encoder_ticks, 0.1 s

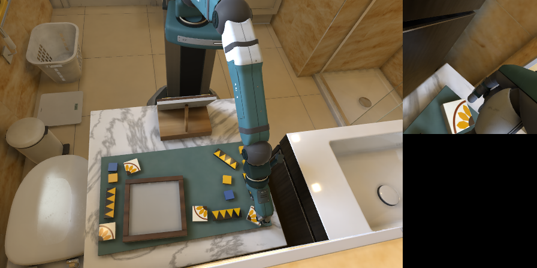R joints -17 65 63 15 5, 766 238 53, 0 5 -100, 97 23 1, 38, tips 15 10 124, 15 83 125, 6 44 74. Torso joints 571. Base. Camera 936 -12 822, -49 7 -87, -1 100 9
1852,2785,2760,2218,2106,38,15,10,124,15,83,125,6,44,74,571,0,0,2048

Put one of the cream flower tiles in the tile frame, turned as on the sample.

1845,2784,2757,2219,2013,38,14,9,124,15,83,125,6,43,73,571,0,0,2048
